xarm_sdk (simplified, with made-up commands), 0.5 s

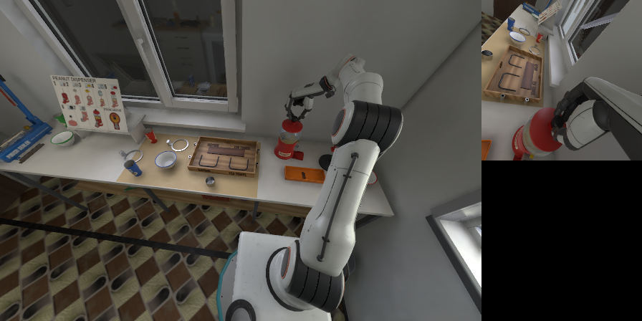R 749 -42 1064, -1 0 -100, 47 88 0, 21, tips 20 42 177, 34 86 178, 9 84 177, -14 57 85, -30 58 76. Base. Camera 18 164 1589, 61 7 -79, 11 -99 0
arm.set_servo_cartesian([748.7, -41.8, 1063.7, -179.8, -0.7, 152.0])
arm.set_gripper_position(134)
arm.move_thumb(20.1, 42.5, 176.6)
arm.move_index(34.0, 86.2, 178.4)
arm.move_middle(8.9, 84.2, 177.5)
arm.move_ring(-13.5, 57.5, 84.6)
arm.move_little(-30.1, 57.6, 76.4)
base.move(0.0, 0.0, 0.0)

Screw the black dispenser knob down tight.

arm.set_servo_cartesian([748.2, -42.4, 1063.5, -180.3, 0.2, 112.1])
arm.set_gripper_position(41)
arm.move_thumb(24.0, 57.5, 172.5)
arm.move_index(32.3, 77.9, 176.1)
arm.move_middle(8.8, 77.3, 174.4)
arm.move_ring(-14.1, 60.0, 79.7)
arm.move_little(-30.3, 59.1, 72.4)
base.move(-0.1, -0.1, 0.0)
